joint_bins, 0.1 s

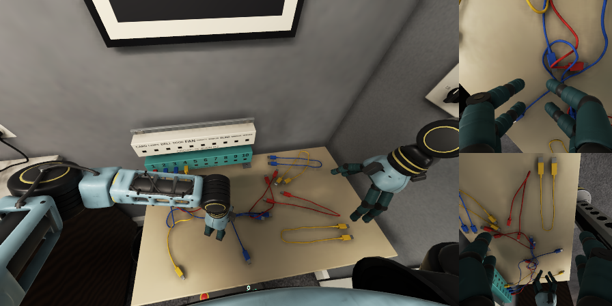R joints 61 119 -70 135 110 -70 -156, 282 -372 1021, 5 26 -97, -98 19 0, 112, tips 18 -66 131, 19 66 131, -19 66 131, -19 -66 131. L joints 73 16 -104 111 67 -79 -111, 308 -14 869, 0 0 -100, 87 -50 0, 27, tips 19 21 131, 19 -22 131, -19 -22 131, -19 21 131. Torso joints 754. Base. Camera 128 -15 1449, 63 -11 -77, -17 -99 0

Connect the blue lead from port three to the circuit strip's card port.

128 128 128 128 128 128 128 255 128 128 128 128 128 128 128 128 128 128 128 128 129 116 124 124 129 130 110 63 128 128 128 128 128 128 128 128 128 128 128 128 128 128 128 128
